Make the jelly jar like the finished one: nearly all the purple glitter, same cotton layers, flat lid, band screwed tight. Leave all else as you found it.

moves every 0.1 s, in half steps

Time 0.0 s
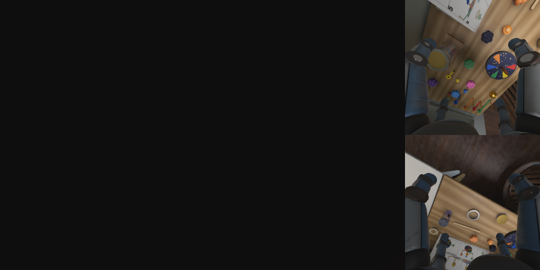C519 R609571391500600500403500477195t500390679i609500679m500609679r391500679e611511287 L462564411500600500597500523195t500610679i610500679m500390679r390500679e497500313

R499498499 L499498499
E509500
R497498497 E531499
E563498
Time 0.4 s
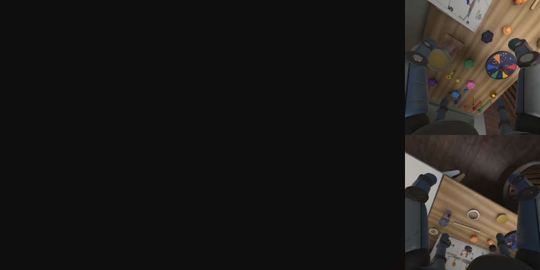C519 R608571391500600500403500477195t500390679i609500679m500609679r391500679e611511287 L462564412500600500597500523195t500610679i610500679m500390679r390500679e497500314

L499498496 E595497
E622496
E638495
E643495
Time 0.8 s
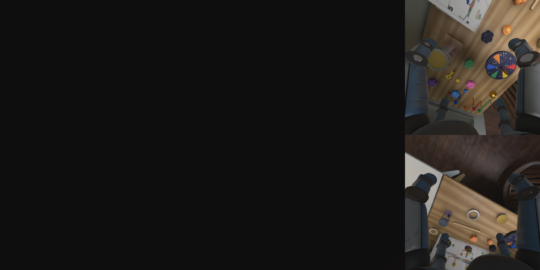C519 R608571391500600500403500477195t500390679i609500679m500609679r391500679e611511287 L462564411500600500597500523195t500610679i610500679m500390679r390500679e497500313

E635495
E614496
E584497
E549498
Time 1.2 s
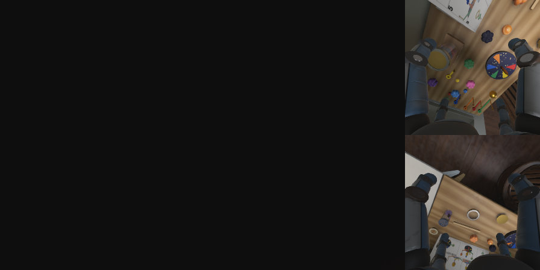C519 R608571391500600500403500477195t500390679i609500679m500609679r391500679e611511287 L462564411500600500597500523195t500610679i610500679m500390679r390500679e497500313

hold
hold
hold
hold
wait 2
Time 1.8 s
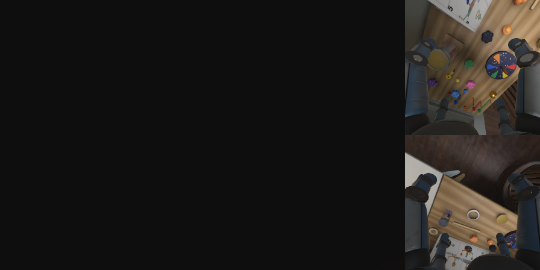C519 R608571391500600500403500477195t500390679i609500679m500609679r391500679e611511287 L462564411500600500597500523195t500610679i610500679m500390679r390500679e497500313

R491472508508500496500t500503500i497500500m500497500r503500500 L501478509504500499500t500497500i496500500m500503500r504500500
R483444519516500491500t500509500i491500500m500491500r509500500 L505456523507500498500t500491500i491500500m500509500r509500500
R475420529524500487500t500512500i488500500m500489500r511500500 L509432535510500497500t500488500i488500500m500512500r512500500
R471410535526500486500t500510500i489500500m500489500r511500500 L512416544512500496500t500490500i489500500m500511500r511500500
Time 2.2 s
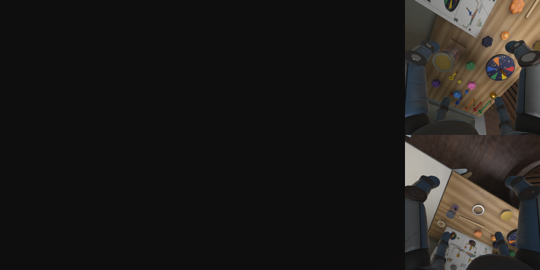C519 R606560396506599511403508478182t500399679i600500679m500601679r399500679e611511286 L464555417501600504597498523182t500601679i600500679m500399679r399500679e499497316

R475422529523500489500t500507500i489500500m500489500r511500500 L513410549514500496500t500493500i489500500m500511500r511500500
R482446521515500493500t500505500i489500500m500489500r511500500e495504509 L512416546513500498500t500495500i489500500m500511500r511500500
R490472509508500496500t500505500i489500500m500489500r511500500e496504507 L510436533511500498500t500495500i489500500m500511500r511500500
Rt500506500i489500500m500489500r511500500 L505456521507500498500t500494500i489500500m500511500r511500500
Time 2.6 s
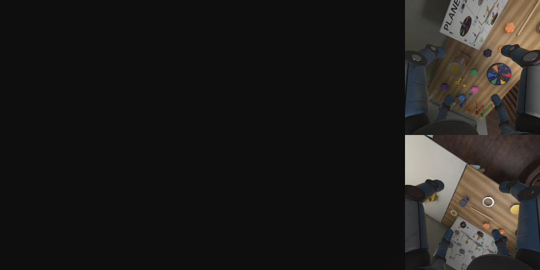C519 R602547401512597522404517479159t500408679i587500679m500587679r413500679e610511287 L467538427504599514597493522159t500592679i587500679m500413679r413500679e502489323

Rt500507500i489500500m500489500r511500500 L501478509504500499500t500492500i489500500m500511500r511500500
Rt500508500i489500500m500489500r511500500 Lt500492500i489500500m500511500r511500500
Rt500509500i489500500m500489500r511500500 Lt500491500i488500500m500512500r512500500
Rt500509500i489500500m500489500r511500500 L497498497t500491500i488500500m500512500r512500500
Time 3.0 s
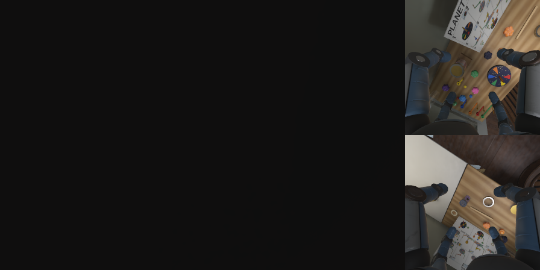C519 R602547401512597523404517479136t500418679i573500679m500574679r426500679e611511287 L467535429504599515597493522135t500582679i573500679m500427679r427500679e503488323

Rt500509500i488500500m500488500r512500500 Lt500491500i488500500m500512500r512500500
Rt500509500i488500500m500488500r512500500 Lt500491500i488500500m500512500r512500500
Rt500509500i488500500m500488500r512500500 Lt500491500i488500500m500512500r512500500
R497496497t500511500i487500500m500487500r513500500 L498498495t500489500i495500500m500505500r505500500
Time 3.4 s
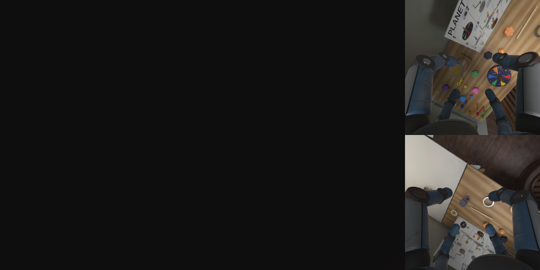C519 R602547401512597523404517479113t500428679i561500679m500561679r439500679e611511287 L467535429504599515597493522112t500572679i560500679m500439679r440500679e503488323

Rt500512500i487500500m500487500r513500500 Lt500488500i495500500m500505500r505500500
Rt500512500i487500500m500487500r513500500 Lt500488500
Rt500513500i488500500m500488500r512500500 Lt500497499i493500499m500507499r507500499
Rt500513499i494500499m500494499r506500499 Lt500490497i482500495m500518495r518500495
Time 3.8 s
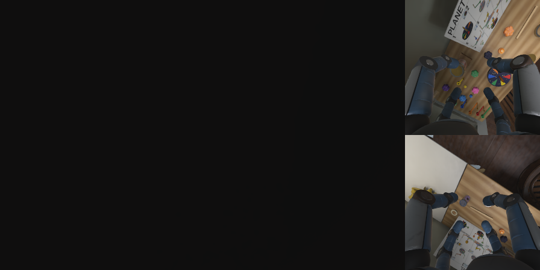C519 R602547401512597523404517479079t500445679i544500679m500544679r456500679e611511287 L467535428504599515597493522091t500557679i553500679m500447679r447500679e503488323

Rt500513499i496500499m500495499r505500499 Lt500497499i497500499m500503499r503500499
Rt500501499i497500499m500497499r503500499 Lt500490499i492500498m500509498r508500498
Rt500506498i487500496m500487496r513500496 Lt500502502i510500503m500490503r490500503 B500498501
Rt500502500i499500500m500499500r501500500 B499491502
